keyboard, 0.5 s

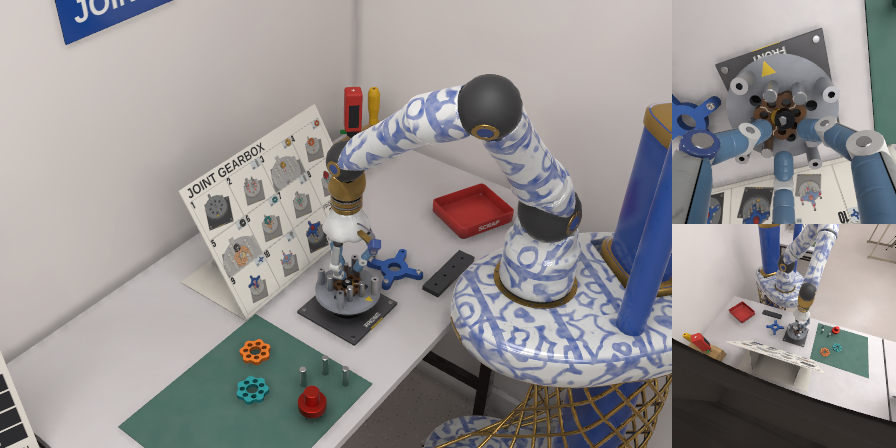R 17 1032 1169, 1 100 0, -100 1 -8, 26, tips 0 -21 147, 18 11 146, -18 10 147. Base. Camera 1148, 0 62 78, 100 0 0

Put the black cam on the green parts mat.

> f32 s1
